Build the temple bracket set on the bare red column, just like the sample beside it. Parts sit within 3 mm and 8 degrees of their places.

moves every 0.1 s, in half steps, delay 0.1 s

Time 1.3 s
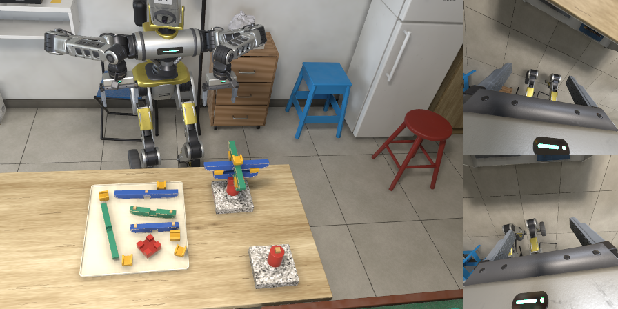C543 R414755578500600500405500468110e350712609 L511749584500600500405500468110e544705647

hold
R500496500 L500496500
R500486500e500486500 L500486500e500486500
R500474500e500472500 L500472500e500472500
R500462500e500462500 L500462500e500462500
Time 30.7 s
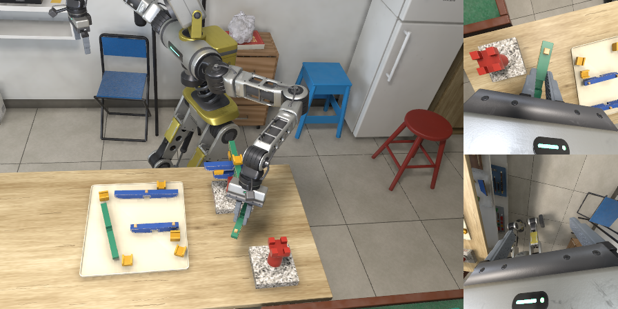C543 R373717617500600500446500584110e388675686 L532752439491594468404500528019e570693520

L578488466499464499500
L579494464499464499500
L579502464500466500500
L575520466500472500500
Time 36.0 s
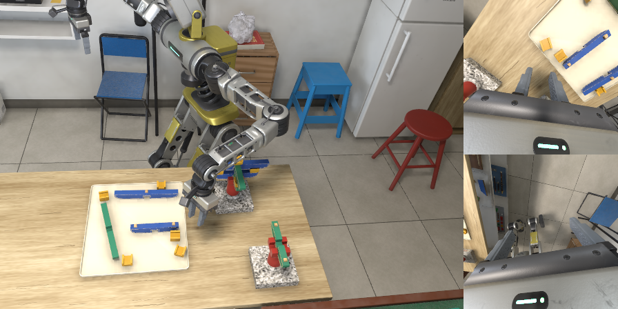C543 R373717617500600500446500584110e388675686 L495764448492599492434501575034e553700501

L425528526505534494500
L426530524505534494500
L426532524504536493500
L427534523504536493500
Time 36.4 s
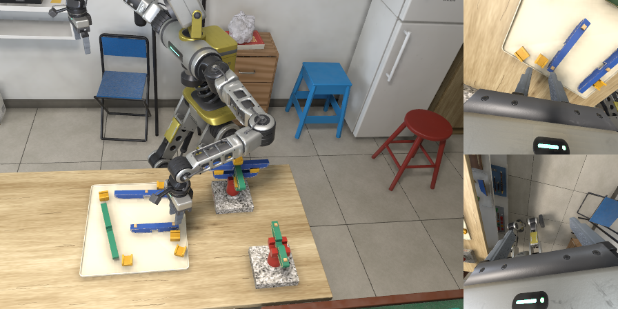C543 R373717617500600500446500584110e388675686 L478770453494600497456500590034e543705494

L427538523503534494500
L429542524501532493500e433522479
L433546523500526494500
L441546517500518497500
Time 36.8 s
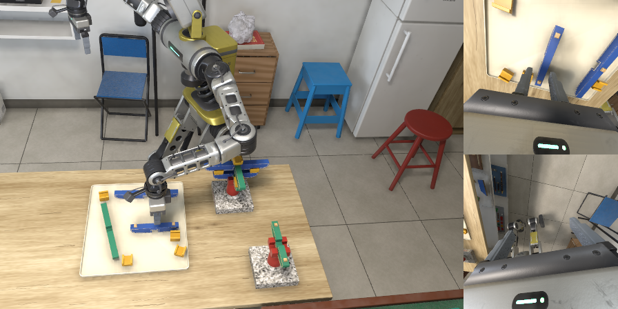C543 R373717617500600500446500584110e388675686 L462779458500600500480500598034e529711489

L465546511
L486536503500502500500
L497518500
hold
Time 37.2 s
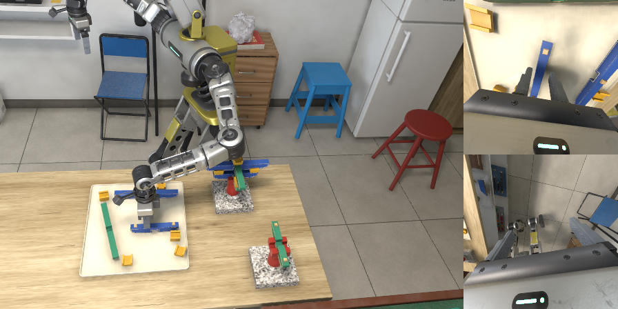C543 R373717617500600500446500584110e388674686 L456787460501600500486500599034e520715488

hold
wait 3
L501510501
L501520501
L501526499
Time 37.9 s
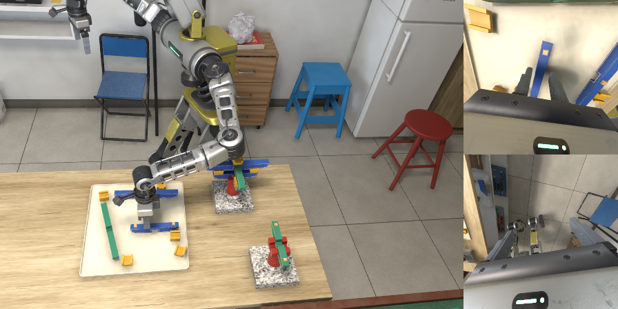C543 R373717617500600500446500584110e388675686 L456788460501600500486500599034e520715488

L500528500
L500524500
L500516500
L500508500
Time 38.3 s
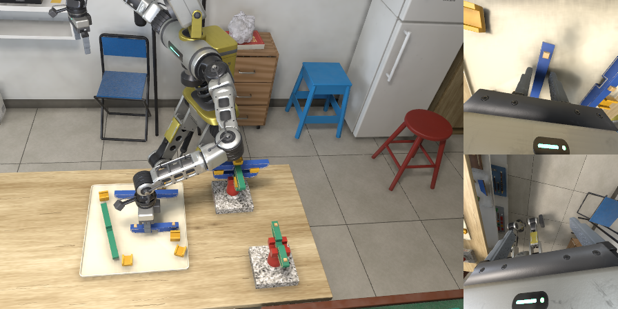C543 R373717617500600500446500584110e388675686 L456794460501600500486500599034e519717488

hold
hold
L500500500500500500466
hold
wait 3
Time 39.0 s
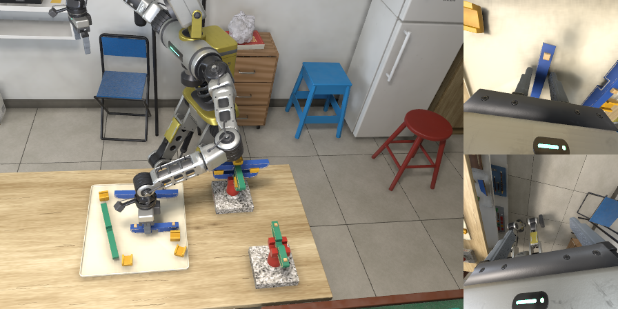C543 R373717617500600500446500584110e388674686 L456795460501600500486500599034e519718488

hold
hold
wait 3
L500484500
L503464500
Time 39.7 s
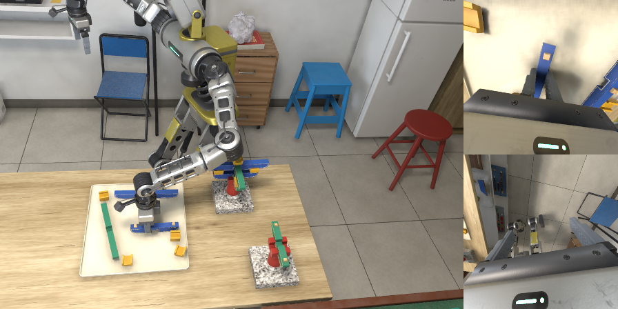C543 R373717617500600500446500584110e388674686 L456795460501600500486500599019e519718488

L506438497
L511418497
L527408492
L545408487
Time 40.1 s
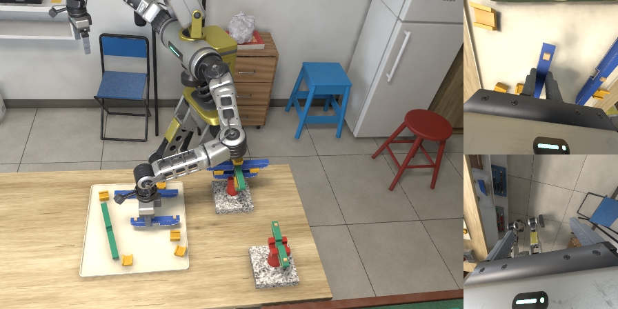C543 R373717617500600500446500584110e388674686 L457783460500600500485500599019e522714488

L560416482
L571426479
L581436474
L589446474
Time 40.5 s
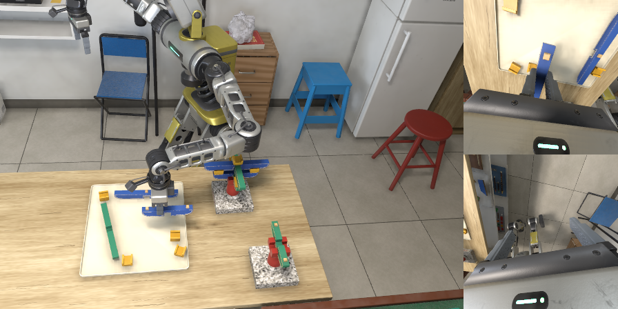C543 R373717617500600500446500584110e388675686 L470764456500600500485500599019e533708490

L594456472
L595464471
L599470469
L601476470
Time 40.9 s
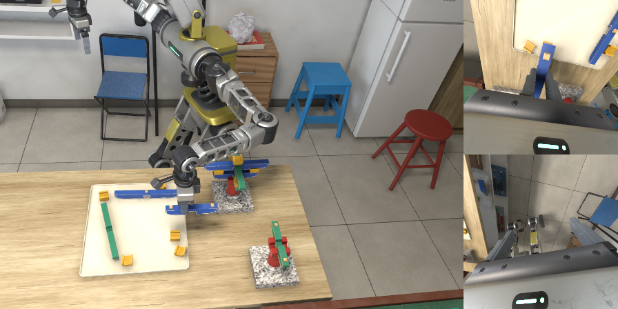C543 R373717617500600500446500584110e388675686 L492753449500600500486500599019e548702497

L602482469
L602486469e533496523
L602490469
L602494469
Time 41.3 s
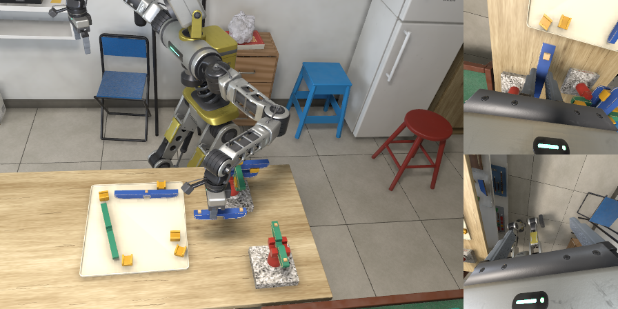C543 R373717617500600500446500584110e388675686 L512750443500600500486500599019e554700501

L603500467500498497500
L602502469
L602508469
L601512470
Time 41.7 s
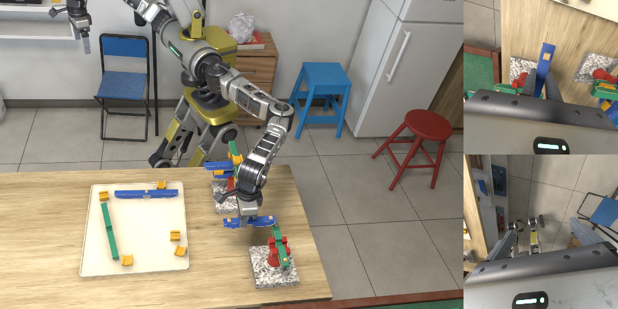C543 R373717617500600500446500584110e388675686 L534749436501600500485500599019e557700504

L591518472
L575524477
L547528484
L521526492
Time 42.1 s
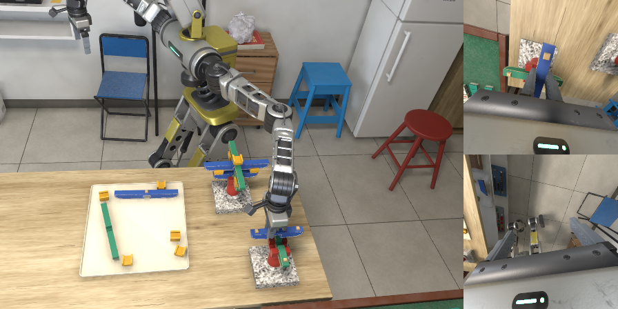C543 R373717617500600500446500584110e388675686 L554753431501600500485500599019e555700503

L506516497
hold
hold
hold
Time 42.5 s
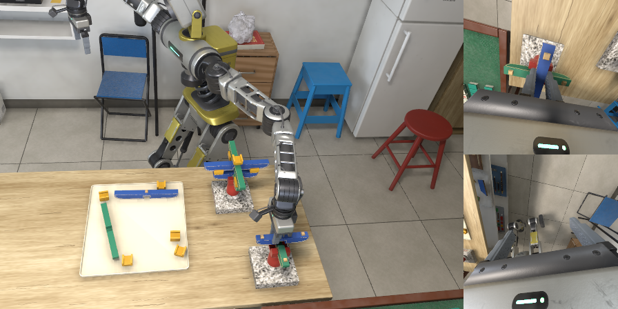C543 R373717617500600500446500584110e388675686 L557757430501600500485500599019e554701502

hold
L499502501
L499508501
L500514500
L500516500
L500518500
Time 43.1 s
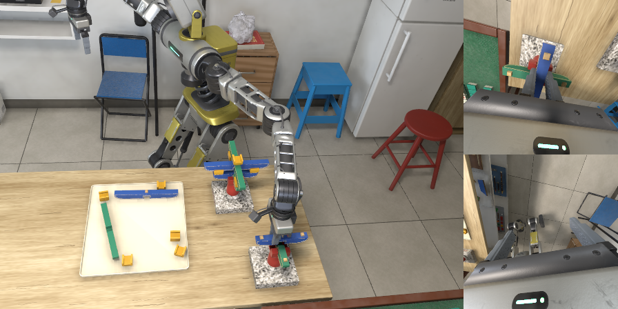C543 R373717617500600500446500584110e388674686 L557758430501600500485500599019e554701502

L500516500
L500514500
L500510500
L500512500
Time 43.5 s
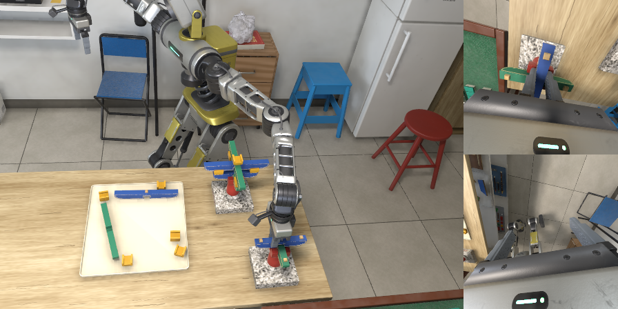C543 R373717617500600500446500584110e388674686 L557762430501600500485500599019e554701502

L500516500
L500514500
hold
L499502499
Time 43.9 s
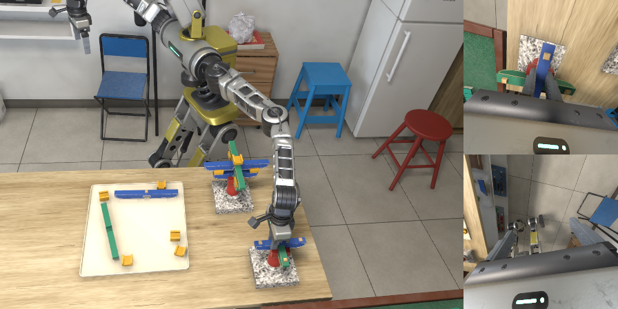C543 R373717617500600500446500584110e388674686 L557765430501600500485500599019e554701501

hold
L499500501
hold
hold
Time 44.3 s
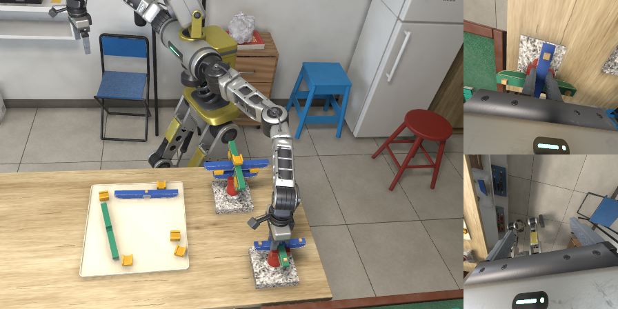C543 R373717617500600500446500584110e388674686 L557765430501600500485500599019e554701501

hold
L500500500500500500510
L500500500500500500509
hold
hold
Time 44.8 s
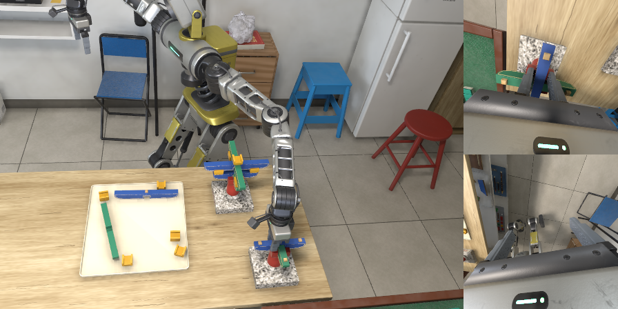C543 R373717617500600500446500584110e388674686 L557765430501600500485500599028e554701501

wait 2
L500482500
L496464502
L474452511500500503500
L446450523500498503500
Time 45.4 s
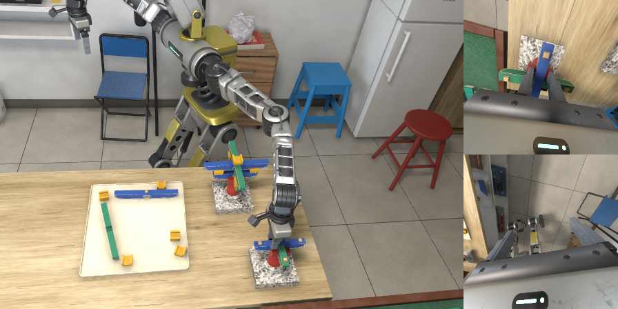C543 R373717617500600500446500584110e388674686 L555760430501600500485500599028e555700503

L422462534499498504500
L407480542499498507500e526498524
L400494544500498511500e521504522
L397502544499496513519
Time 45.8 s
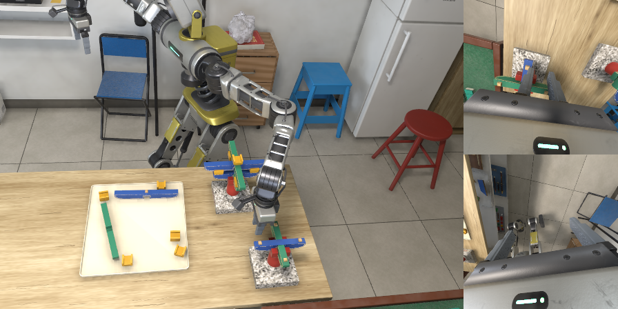C543 R373717617500600500446500584110e388675686 L538753438497600499483501599028e561699508

L397508544499496513500
L397510544499496513500
L397512544499498513500
L398514542498498511500
